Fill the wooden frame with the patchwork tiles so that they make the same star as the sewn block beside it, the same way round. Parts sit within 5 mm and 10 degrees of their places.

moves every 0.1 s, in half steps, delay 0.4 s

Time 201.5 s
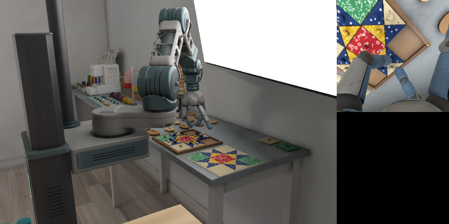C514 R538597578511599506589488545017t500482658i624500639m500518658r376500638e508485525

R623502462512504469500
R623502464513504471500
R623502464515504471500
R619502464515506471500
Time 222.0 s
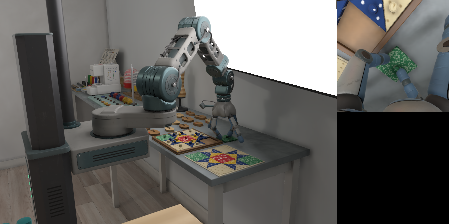C514 R561608568504600502591496541027t500479657i616500645m500525657r383500645e525494527

R495460497i493500504r506500504
R488460492500484500500
R479470488500458500500i498500501r500500499
R470482481500430500500i497500502r499500499
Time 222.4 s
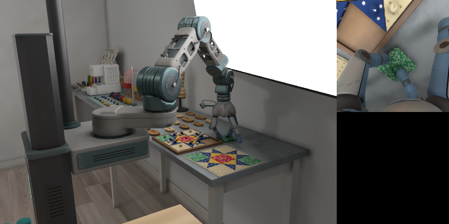C514 R561606568504600502591496541027t500479657i609500650m500525657r390500649e524492526

R463488477500406500500i496500502m500472485r501500500e481486465
R459494476500392500500i497500501r505500503e481488465
R456498472500390500500e482488471
R457504476500392500500i498500500r505500503e483490477
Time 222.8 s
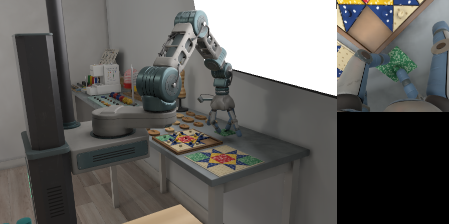C514 R557599566503600503576495565027t500479657i603500653m500525657r394500652e520487521

R461506477500394500500i497500501r502500501e486492480
R469510479498408500500e492500489
R479514488498428502500
R489512496500452502500
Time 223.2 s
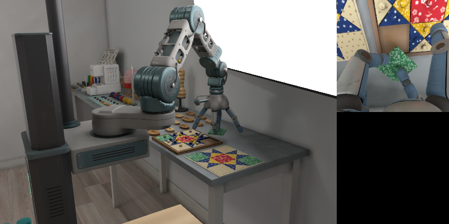C514 R548598560501600505507495600027t500479657i600500655m500525657r399500654e516484514

R498506498500478500500r501500500
hold
R500500500
Rr502500501
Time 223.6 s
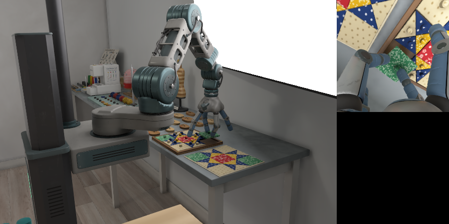C514 R543600557498600504457495590027t500479657i598500655m500525657r400500655e515485513

R500506500
R502516498498500500500
R502522498498498500500
R502522498
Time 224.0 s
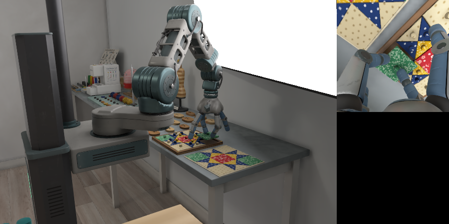C514 R543601557498600504452496588027t500479657i598500655m500525657r401500655e515485513

R500516498
R500510500
R500506502
hold
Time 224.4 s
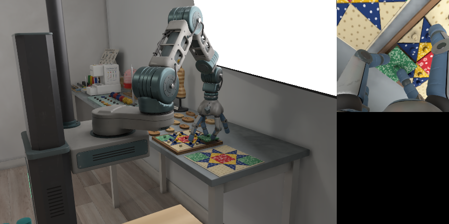C514 R543604557498600503451496587027t500479657i597500655m500525657r402500656e516487515

R500500500
hold
hold
hold
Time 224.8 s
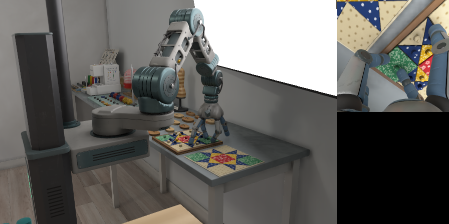C514 R543606557498600503451496587027t500479657i597500655m500525657r402500656e517488516

hold
R500500498
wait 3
Rt500511495m500485494
Rt500499500m500499500
Rt500498500m500502500
Rt500496500m500504500
hold
Rt500496500i506500497m500501500r494500497
Rt500497500i516500491r485500491
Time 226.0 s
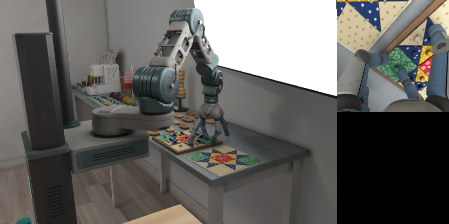C514 R543606557498600503452496587029t500477658i597500655m500526657r402500656e517487516

Ri518500489r483500490
R500494500i514500491r484500489
R500484500i511500492r487500490
R500472500i508500494r490500492
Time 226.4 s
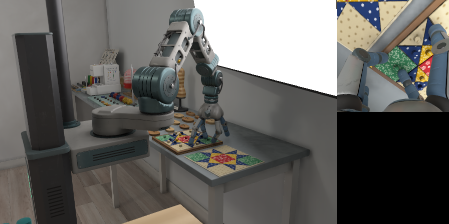C514 R543606557498600503452496587036t500473657i600500654m500528657r400500655e517487516

R500460500i507500494m500501500
R500464500i505500496
Rr499500499
R500496500
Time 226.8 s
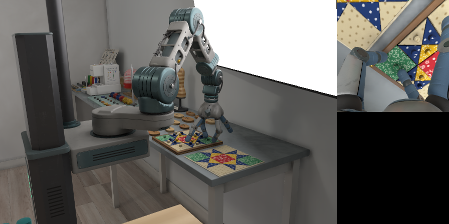C514 R543603557498600503452496587037t500472657i619500642m500528657r380500641e516486514

hold
hold
R498462500498500500500t500487500m500512500
R494422499t500484500m500516500
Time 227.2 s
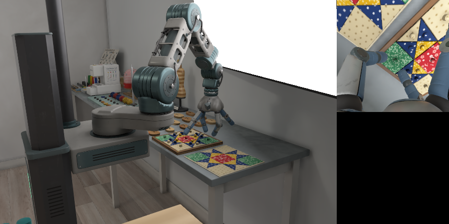C514 R543599557498600503452496587037t500472657i624500638m500528657r376500638e514484512

R483390497498500498500t500486500
R468384492
R442394485498500498500m500503500
R418416477
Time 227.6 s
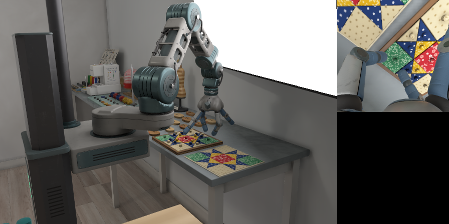C514 R543591557498600502452497587056t500462658i624500638m500537657r376500638e512480509

R403452474498500498500
R401482473
R416498476
R439502481496500501500
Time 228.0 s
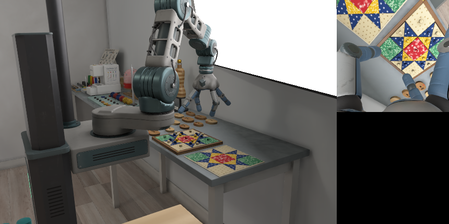C514 R531569554499600502452498588070t500455658i624500638m500544657r376500638e500472497

R467502490
hold
hold
R500500500
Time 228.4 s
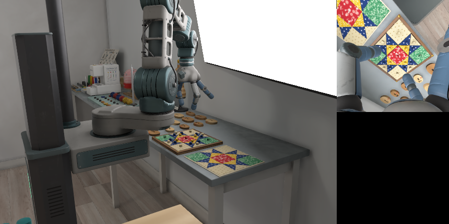C514 R515567549501600501452499588070t500455658i624500638m500544657r376500638e493469488

hold
hold
hold
hold
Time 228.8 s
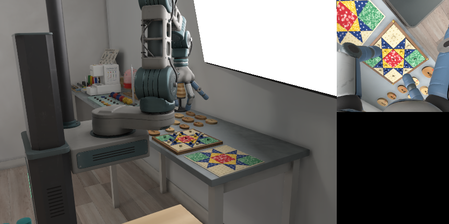C514 R513567548500600500452500588070t500455658i624500638m500544657r376500638e492469488

hold
hold
hold
hold
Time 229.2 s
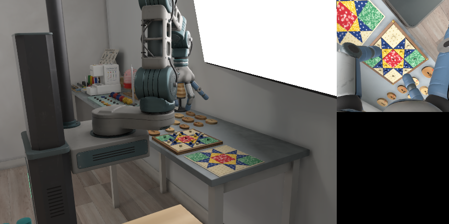C514 R513567549500600500452500588070t500455658i624500638m500544657r376500638e492469488

hold
hold
hold
hold
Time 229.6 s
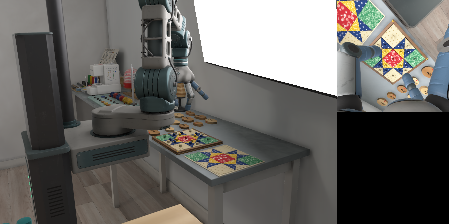C514 R513567549500600500452500588070t500455658i624500638m500544657r376500638e492469488

done
